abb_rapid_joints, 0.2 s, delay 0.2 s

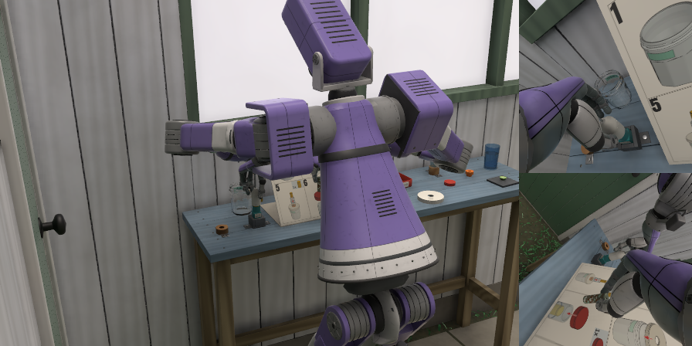R joints 46 52 -34 126 66 -63 -47, 429 -124 145, 43 -1 -90, 2 100 0, 2, tips 15 34 124, 16 58 126, 7 45 62, -10 43 56. L joints 101 34 -103 115 38 -86 107, 479 81 116, 0 -1 -100, -96 -29 1, 37, tips 15 -21 124, 24 -72 125, 7 -73 125, -10 -40 66. Torso joints 471. Base. Camera -1179 708 863, 87 -34 -36, -37 -93 -3
T_ROB_R: MoveAbsJ [45.8,51.7,-34.4,125.7,65.6,-63.1,-47.4], vmax, fine, tool0;
T_ROB_R: g_MoveTo 2.2;
T_ROB_R: Set_thumb [15.3,34.3,124.3];
T_ROB_R: Set_index [15.8,57.9,125.8];
T_ROB_R: Set_middle [6.6,45.1,62.3];
T_ROB_R: Set_ring [-10.0,42.6,55.7];
T_ROB_L: MoveAbsJ [101.1,33.8,-103.3,115.5,38.0,-85.7,107.2], vmax, fine, tool0;
T_ROB_L: g_MoveTo 36.8;
T_ROB_L: Set_thumb [15.0,-20.9,124.2];
T_ROB_L: Set_index [24.0,-72.5,125.4];
T_ROB_L: Set_middle [6.5,-72.9,125.0];
T_ROB_L: Set_ring [-9.9,-40.1,66.0];
Set_torso [470.7];
Set_base [0.0,0.0,0.0];

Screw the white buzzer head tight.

T_ROB_R: MoveAbsJ [45.7,51.7,-34.4,125.7,65.5,-63.0,-47.4], vmax, fine, tool0;
T_ROB_R: g_MoveTo 0.0;
T_ROB_R: Set_thumb [15.9,46.0,121.1];
T_ROB_R: Set_index [17.9,45.3,121.5];
T_ROB_R: Set_middle [6.6,45.1,62.2];
T_ROB_R: Set_ring [-10.0,42.7,55.6];
T_ROB_L: MoveAbsJ [99.8,20.4,-100.2,100.7,53.4,-107.3,139.4], vmax, fine, tool0;
T_ROB_L: g_MoveTo 21.9;
T_ROB_L: Set_thumb [15.0,-30.9,124.2];
T_ROB_L: Set_index [24.0,-67.5,125.4];
T_ROB_L: Set_middle [6.6,-62.9,125.0];
T_ROB_L: Set_ring [-9.9,-40.1,66.1];
Set_base [0.0,0.1,0.0];
